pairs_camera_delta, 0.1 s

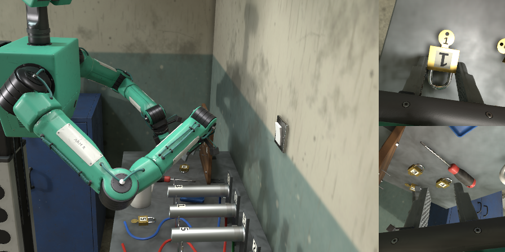R -2 105 1517, -22 60 77, -64 50 -57, 33. L -83 129 1862, 30 86 42, 25 36 -90, 39. Base. Camera 1622, 4 -94 -35

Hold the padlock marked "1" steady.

R: position x=-20 y=+0 z=+35 | L: position x=-3 y=-15 z=-16 rotation rx=+1.1 ry=+4.2 rz=+1.2 grip=-39 | base forward=+0 left=+0 turn_left=+0.0
